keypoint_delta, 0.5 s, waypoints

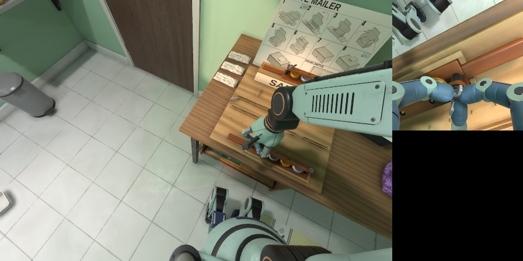R 214 540 193, 1 100 0, -8 0 100, 8, tips 0 -13 132, 8 6 132, -9 7 132. Base. Camera 615, 0 91 41, 100 0 0

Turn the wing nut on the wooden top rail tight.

R503500499478500517517500483t500507496i493495495m507488492 B500500500
